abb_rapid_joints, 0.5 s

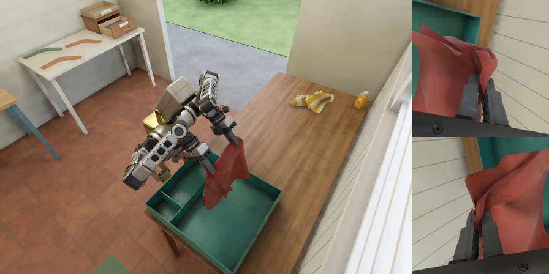R joints 128 40 -73 88 -94 104 137, 484 -206 390, 67 -1 -74, -74 0 -67, 7. L joints 156 -2 -119 65 -55 77 147, 483 -29 390, 67 1 -74, 74 0 67, 8. Torso joints 233. Base. Camera 824 -615 1180, -44 51 -74, 79 61 -5
T_ROB_R: MoveAbsJ [127.5,39.6,-73.3,88.0,-94.4,104.0,137.4], vmax, fine, tool0;
T_ROB_R: g_MoveTo 6.9;
T_ROB_L: MoveAbsJ [155.9,-1.7,-118.6,65.3,-55.4,76.6,146.8], vmax, fine, tool0;
T_ROB_L: g_MoveTo 7.6;
Set_torso [233.3];
Set_base [0.0,0.0,0.0];

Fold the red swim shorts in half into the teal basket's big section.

T_ROB_R: MoveAbsJ [121.9,38.9,-75.3,83.5,-101.6,94.3,132.6], vmax, fine, tool0;
T_ROB_R: g_MoveTo 5.2;
T_ROB_L: MoveAbsJ [148.3,-5.9,-122.1,57.7,-60.4,70.4,144.9], vmax, fine, tool0;
T_ROB_L: g_MoveTo 5.6;
Set_base [-0.2,0.0,0.0];
